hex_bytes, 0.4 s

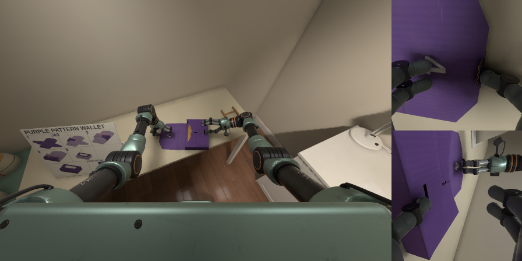R 65 666 451, -93 37 2, -37 -93 1, 69, tips 0 -41 145, 12 46 147, -12 46 147. L -214 753 458, 19 98 0, -98 19 3, 54, tips 0 35 135, 12 -36 135, -12 -36 135. Base. Head 0 57. Camera 766, 0 84 54, 100 0 0

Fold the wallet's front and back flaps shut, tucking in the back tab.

8008008008008008005558007CB7F48008008008008008008008008008008008008BA8008187F7800800800800800800800800800800800
